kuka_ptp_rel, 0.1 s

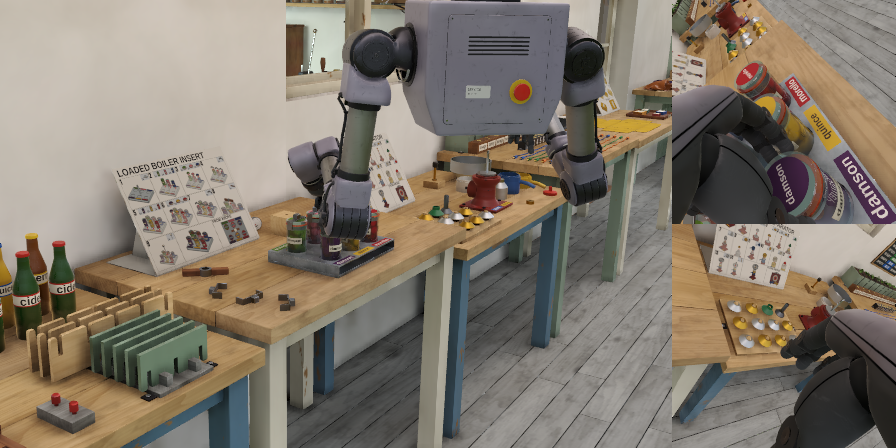R joints 14 19 127 17 -98 11, 496 -329 317, 6 0 -100, 100 0 6, 96, tips 15 -12 123, 26 105 124, 5 106 125, -16 106 122, -40 102 103. L joints -3 6 115 31 -83 -39, 429 220 120, 0 -1 -100, -71 71 -1, 56, tips 15 -11 124, 24 -80 125, 5 -82 126, -12 -44 56, -28 -40 51. Torso joints 732. Base. Camera -1563 607 709, 94 -19 -28, -19 -98 2

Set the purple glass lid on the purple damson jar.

L: PTP_REL {A1 0.04, A2 -0.04, A3 1.52, A4 -0.44, A5 -1.30, A6 0.91}
L: GRIP(67.6)
L: SET_thumb({thumb_x 0.0, thumb_y 3.1, thumb_z 0.0})
L: SET_index({index_x 0.6, index_y -3.6, index_z 0.0})
L: SET_middle({middle_x 0.0, middle_y -3.6, middle_z 0.1})
L: SET_ring({ring_x 0.0, ring_y 0.5, ring_z 2.5})
L: SET_little({little_x 0.6, little_y 1.0, little_z 2.5})
